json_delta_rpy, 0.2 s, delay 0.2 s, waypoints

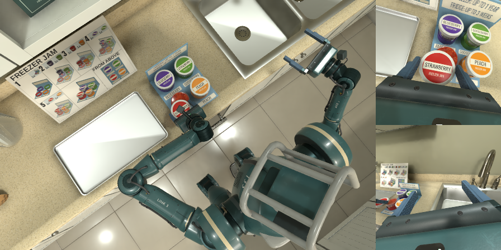R 376 -395 294, 97 25 -7, 26 -95 16, 110. L 472 54 97, 66 0 -75, 0 -100 0, 86. Base. Camera 258 185 1239, 13 -10 -99, -60 -80 0

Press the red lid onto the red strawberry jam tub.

{"right": {"position": {"x": 0.2, "y": -0.2, "z": 0.0}}, "left": {"position": {"x": 40.1, "y": -22.7, "z": -7.2}, "rotation": {"roll": 0.1, "pitch": -0.5, "yaw": -0.1}, "grip": 0.70}, "base": {"forward": 0.2, "left": -0.2, "turn_left": 0.0}}
